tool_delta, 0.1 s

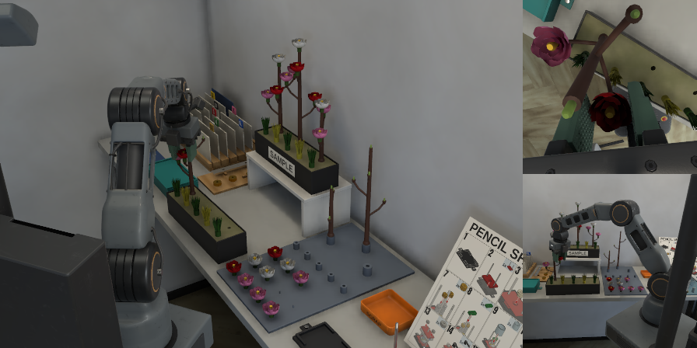R -232 803 1594, 6 99 16, 95 -1 -32, 36. Camera 1816, -2 48 88, 100 3 0

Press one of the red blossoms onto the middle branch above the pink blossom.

R500500498500500500512
